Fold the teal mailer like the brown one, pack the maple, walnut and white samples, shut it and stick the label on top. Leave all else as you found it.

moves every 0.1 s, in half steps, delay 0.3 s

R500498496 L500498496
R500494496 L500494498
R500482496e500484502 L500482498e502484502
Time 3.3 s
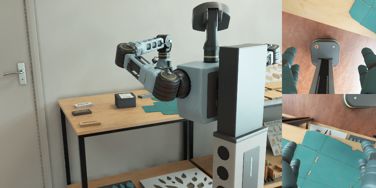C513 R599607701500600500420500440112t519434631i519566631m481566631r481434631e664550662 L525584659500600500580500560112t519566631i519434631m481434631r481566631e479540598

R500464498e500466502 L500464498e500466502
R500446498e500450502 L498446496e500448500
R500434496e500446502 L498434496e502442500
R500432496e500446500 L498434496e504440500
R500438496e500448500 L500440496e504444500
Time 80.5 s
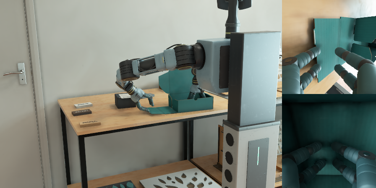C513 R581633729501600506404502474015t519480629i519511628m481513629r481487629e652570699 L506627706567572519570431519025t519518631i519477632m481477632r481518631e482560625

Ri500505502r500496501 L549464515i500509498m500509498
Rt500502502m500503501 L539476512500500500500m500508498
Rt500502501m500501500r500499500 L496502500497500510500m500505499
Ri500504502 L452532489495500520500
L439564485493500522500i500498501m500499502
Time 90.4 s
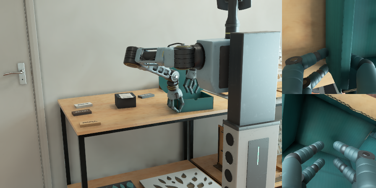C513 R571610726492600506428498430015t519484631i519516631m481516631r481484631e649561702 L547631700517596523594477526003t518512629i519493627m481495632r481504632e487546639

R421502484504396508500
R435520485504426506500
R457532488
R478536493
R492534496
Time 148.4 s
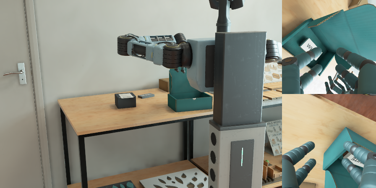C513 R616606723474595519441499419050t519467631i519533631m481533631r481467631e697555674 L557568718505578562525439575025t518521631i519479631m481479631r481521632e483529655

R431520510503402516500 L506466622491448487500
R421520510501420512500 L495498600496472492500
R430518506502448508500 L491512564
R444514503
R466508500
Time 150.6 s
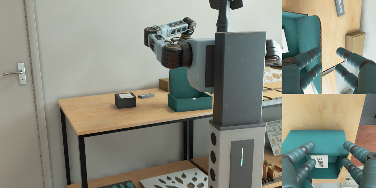C513 R604614726456589489525500403050t519467631i519533631m481533631r481466631e686561681 L559558749486586549479449584025t518521631i519479631m481479631r481521632e512524670

R498532496500504500500 L501534486504502500500t500495500i500505500m500505500r500494500
R500528496 L498544492504500500500
L498544496504500500500t500495500i500505500m500505500r500494500
Rr500502501 L498530502t500495500i500505500m500505500r500494499
L500516502t500495500i500505500m500505500r500494499
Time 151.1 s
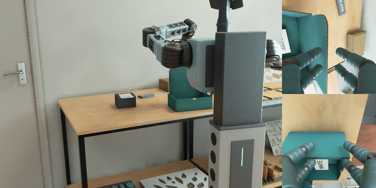C513 R604616725455589490523501403050t519467631i519533631m481532630r481466631e686563681 L560561746487585550481448583021t518518631i519481631m481481631r481518632e510525669

Rm500501502r500502501 Lt500495500i500505500m500505500r500494500
Lt500495500i500505500m500505500r500495500
Lt500495500i500505500m500505500r500495500
Rr500502502 Lt500499500i500501500m500501500r500499500
Rm500501503 Lt500492496i500513494m500513494r500487494
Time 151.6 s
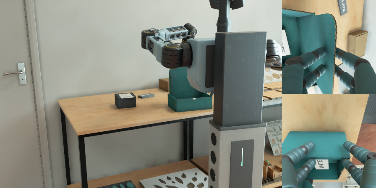C513 R604616725454588490523501403050t519467631i519533631m481533630r481466630e686563681 L560566745487585552480447582006t518511631i519488631m481488631r481510631e508527670

L498500500502500502500t500484491i500525486m500525486r500475485
L500500492512500505500t500478487i500532478m500533478r500468477
Rr500502501 L503498482524500505500t500480488i500531479m500531479r500470479
L503500478532500508500i500530480m500530480
L503504476534500508500
L505512476534500508500
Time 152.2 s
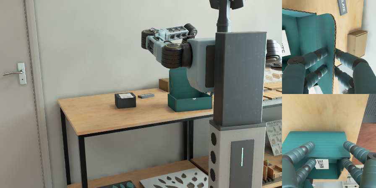C513 R604616726453588490523501403050t519467631i519533631m481533631r481467631e686563681 L560566745486584553481445582000t518507630i519492630m481491630r481506630e508527669

L505518476534500508500
L503530480532500508500
L503540486530500508500
L500552494528500507500i500527482m500528482r500469478e502516504
Rr500504500 L498558500528500507500i500525484m500525484
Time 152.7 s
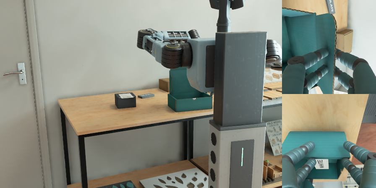C513 R604616726453588490523501403050t519467631i519533631m481533631r481466631e686563681 L561567740482568571485427566000t518507630i519493630m481492630r481506630e503527667

L498562506528500507500
Rm500503502 L495558512528500507500
R498528498 L493558516532500510500i500527482m500527483r500470480
Rr500504500 L495558520538500510500e529522516
Re498498502 L495560524541500512500t500483491i500529481m500528481e561494521
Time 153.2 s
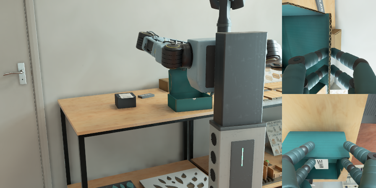C513 R604616725454588490523501403050t519467631i519533631m481532631r481466632e686563681 L562574738479549585489413548000t518506629i519494629m481493629r481506630e503531668

Rr500505500 L492560530541500512500e595462523
Rm500503501 L488556535539500512500i500530479m500530480r500472481e619462522
L488548535536500510500t500488494i500524485m500524486r500478487e615478516
L495526510t500496498i500509496m500509496r500492496e580482506
Rr500505500 L503506476502500502500t500501500i500499500m500499500r500501500
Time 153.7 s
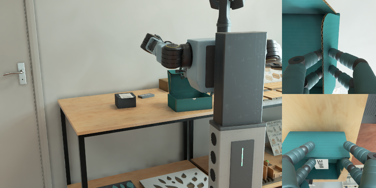C513 R604616725454588489523501403050t519467631i519533631m481532631r481466631e686562681 L561585742477521595495402521000t518505628i519492631m481492630r481505629e512532672

Rm500503502 L509486448482500497500t500503500i500497500m500497500r500503500
L513474437466498494500t500504500i500496499m500495499r500504500
L518464431456498492500t500519501i500482499m500483499r500518501
L520458429450498489500t500525502i500480500m500480500r500526501
Rm500502502 L524442433441498487500t500524501i500484500r500526499e446424459
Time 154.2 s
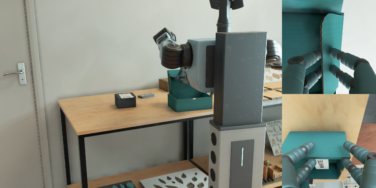C513 R604616726453588490523501403050t519467631i519533631m481533631r481467631e686562681 L561588741477507597499400507002t518508629i519489632m481489631r481508630e526526673

L521430437437500485500t500499501i500505500m500504500r500506500e439424449
L499438434452512491500t500489501i500505500m500506500r500502500
L470464428474528501500i500505500m500507500r500500501
L433496440489544511500i500506500m500505500
L408520455495558516500t500497499i500505499m500504499r500495500
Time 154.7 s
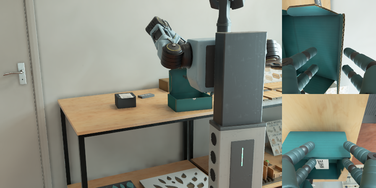C513 R604616726453588489523501403050t519467631i519533631m481534631r481467631e686562681 L565578727478544587491410543044t518532631i519472631m481472631r481534630e516511666

L396534468497566518500t500490496i500516495m500515495r500482497e328546387
Rm500501502 L393542478497570518500t500498500i500502500m500502500r500490500e323586362
L396550491497570520500t500501501m500498501r500492500e346606352
L400556505499570520500t500494499i500508498m500508498r500491498e389604362
L415554520501564516500t500501500i500497501m500497501r500496500e437574403
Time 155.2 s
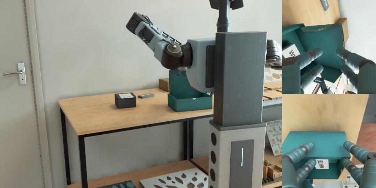C513 R604616726453588489523501403050t519467631i519533631m481533631r481467631e686562681 L552577715502553585513416552018t518518630i519483630m481483630r481528631e488508649

L430550530501558514500m500497501r500498501e475532451
L446546535501550512500e495510490
L460538534501540510500t500502501e503502510
L472530531502532508500e505508520
L478526529502526508500e499524516
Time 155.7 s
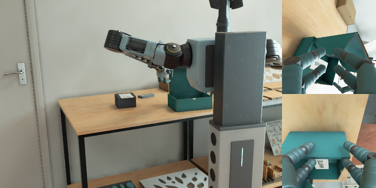C513 R604616726454588490523501403050t519467631i519533631m481533631r481467631e686562681 L533588716535557574547421539015t518516630i519485630m481485630r481518630e466526625

L483524527502524506500
L483526525502524506500
L489528521502524506500
L505534522502522504500
Rr500504501 L519536523502516504500
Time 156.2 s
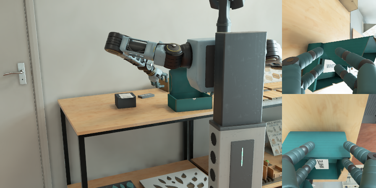C513 R604616726454588489523501403050t519467631i519533631m481533631r481467631e686562681 L527596723548560564560424525020t518518631i519482631m481482631r481518631e466530627

L517526517
hold
hold
Rm500500502
hold
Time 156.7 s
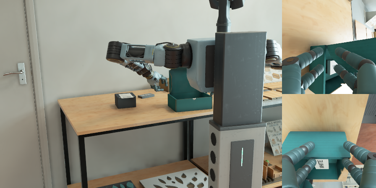C513 R604616726454588490523501403050t519467631i519533631m481534631r481467631e686562681 L528602727555561557566426516020t518518631i519482631m481482631r481518631e467539633

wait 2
L502502502
L502502504
L502504506
hold
Rr500503500
hold
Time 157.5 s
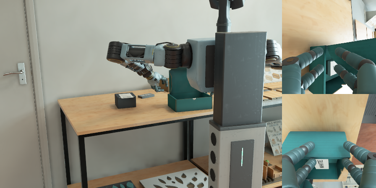C513 R604616726454588490523501403050t519467631i519533631m481533631r481467631e686562681 L528603728555561557566426515020t518518631i519482631m481482631r481518631e467539633

L500500500
Rm500500501
R498528496502502494500 L514500493500502500500
L541498482
L571502486e516470531
L596508505e539460566
L609514528e561454593
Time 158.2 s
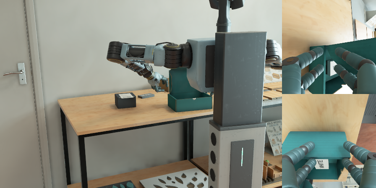C513 R604616726454588490523501403050t519467631i519533631m481533631r481467631e686562681 L529603727555561557566426515020t518518631i519482631m481482631r481518631e467539633

Rm500500502 L597506551e563478591
L579496564e552508573
L557488565e539524552
L541486554
L524488541t500502500
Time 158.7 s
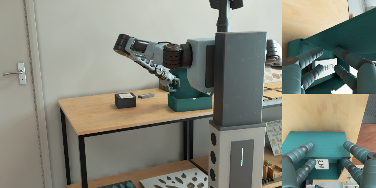C513 R604616726454588490523501403050t519467631i519533631m481533631r481467631e686562681 L549604731555561557566426515018t518517631i519482631m481482631r481517631e476532647

L510494531t500501500
Li500501500
L496502504
L486506465e477500477
L476510421500502500500e447514441
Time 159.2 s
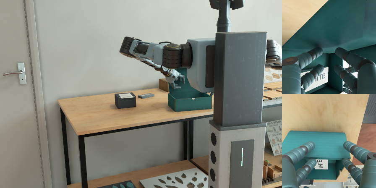C513 R604616726454588491522502403050t519467631i519533631m481533631r481468631e686562681 L556602741555561557566426515021t518519631i519481631m481482631r481517631e482536655

Rm500499501r500502501 L475512374e427536408
L484508351498498500500t500505500i500494500m500493500r500507500e422546390
L508474356494486502500t500514499i500487500m500486500r500514500
L532432382488470503500t500512500m500488500
Rr500502502 L546392428480446505500t500507500r500508500
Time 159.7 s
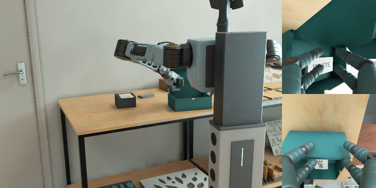C513 R604616726454588491522501403050t519467631i519533631m481534631r481468631e686562681 L552603727555561556566427515021t518519631i519482631m481482631r481518631e475538647

L550368469472426505500t500501500i500496500e542442570
Rr500502502 L550354495468412502500
L550352511464406500500
L546362542464404496500
L540384578464402490500
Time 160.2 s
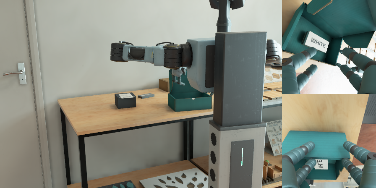C513 R604616726454588491522502403050t519467631i519533631m481533631r481467631e687562681 L560582708529572563555433551045t518531631i519469631m481469631r481531631e474536644

Rm500499501r500501501 L528426614465404484500
L517466635469408480500
L505490634479432485500
L500498616490458491500
L498498576498480496500
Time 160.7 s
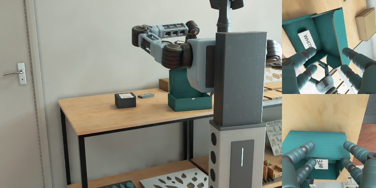C513 R604616726453588491522502403050t519467631i519533631m481533631r481467631e687562681 L566561722496586551505449586046t518531631i519469631m481469631r481531631e496522662

hold
Rr500500501 L497500514
hold
hold
Rm500499500r500500501
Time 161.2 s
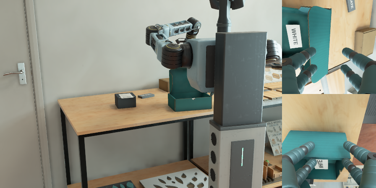C513 R604616726453588491522502403050t519467631i519533631m481533631r481468631e687562681 L567560740489590542480456588046t518531631i519469631m481469631r481531631e514523670

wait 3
Rm500498501 L496502502
Rr500499502
hold
hold
L499528514488502497500
L497556526478504495500
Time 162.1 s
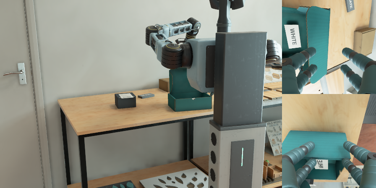C513 R604616726453588492522503403050t519467631i519533631m481533631r481467631e687562681 L566560741489590543480455587046t518531631i519469631m481469631r481531631e514523670

L496578534470506494500
L496586534472506493500
L499586520480506495500
L500584502
L503568474494502498500
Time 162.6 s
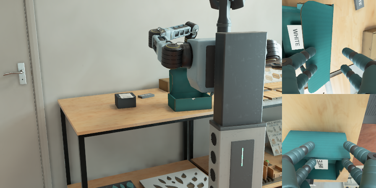C513 R604616726453588492522503403050t519467631i519533631m481533631r481467631e687562681 L566569745492595532481467593046t518531631i519469631m481469631r481531631e517527672

L507550452492500498500
Rr500499501 L509542444486500497500m500498501
L509542446482500497500
Rr500498501 L506544456480500497500m500498501
L504544464482500497500
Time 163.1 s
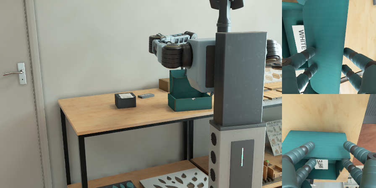C513 R604616726453588492522503403050t519467631i519533631m481533631r481467631e687562681 L567584741495597523482476596046t518531631i519469631m481470631r481531631e518534673

L503538474486500497500
Rr500499502 L501532480
L501522488
Rm500499502 Lm500501500
hold
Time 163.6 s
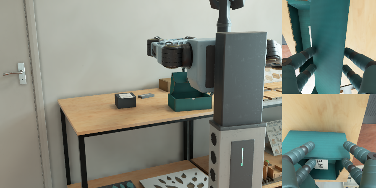C513 R604616726453588491523502403050t519467631i519533631m481533631r481467631e687562681 L569592732497599511482489598047t518532631i519469631m481468632r481532631e515538673

Lr500498500
Lt501499500m500502499
Rm500500501 L498502502
R504514498 Lt501498500
R514492499 Li500501499m500503499r500498499
R526476499r500499501 L498508494504500500500t500498500
R534464496m500500499 L503514476512502503500i500502500m500503500
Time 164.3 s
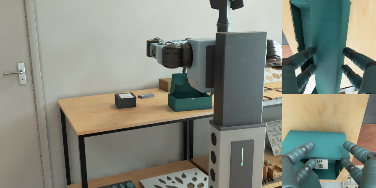C513 R604616726453588491523502403050t519467631i519533631m481532632r481467631e687562681 L569594730497599510482489598047t519532631i519468631m481468631r481532631e514539673

R541460490r500501499 L506522458520502505500r500498500e466496490
R543464486m500501499 L507530452526502505500t499498500e463498488
R535472490 L506534456528500503500e470496490
R520484495 L504538462528500503500t499497500m500503500e472506491
L504538466528500503500i500503500r500496500e480506493
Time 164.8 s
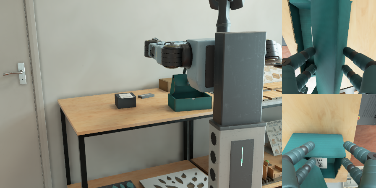C513 R610611725456589491522501403050t519467631i519533631m481532631r481466632e692558677 L570596727496598518483482597048t519532631i519468631m481468631r481532631e509539672

L504540468528500505500
L503540472524500503500t500497500r500496500
L503538476516502503500t500497500m500504500
L503532480502502500500r500496500
L501526484488500497500
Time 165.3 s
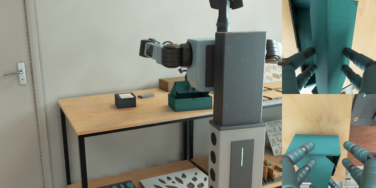C513 R614608725456589491522501403050t519467631i519533631m481533631r481467631e694557676 L571603721493593537484463591047t518532631i519468631m481468631r481532631e506539670

L501520486474500495500t500508500i500492499m500492500r500507500
L501516484464500494500t500510500i500490499m500490500r500509500
L501514482460500494500t500510499i500490499m500490499r500509500
L501514484460500492500t500507499i500493500m500493499r500507500
L501516486464500492500i500498501m500498500
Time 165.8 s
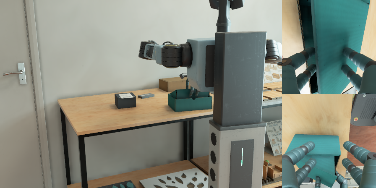C513 R614608725456589490523501403050t519467631i519533631m481533631r481467631e693557676 L572610717493594535484465592055t518535632i519465631m481465632r481535631e505543670

L501518488472500495500t500500501
L501520490482500497500t500498500i500502500m500502500r500499500
L501522490t500494500i500508500m500508500r500491500
L498518492496500500500t500489499i500515499m500515499r500483499
L498512494t500486499i500520498m500520498r500477498
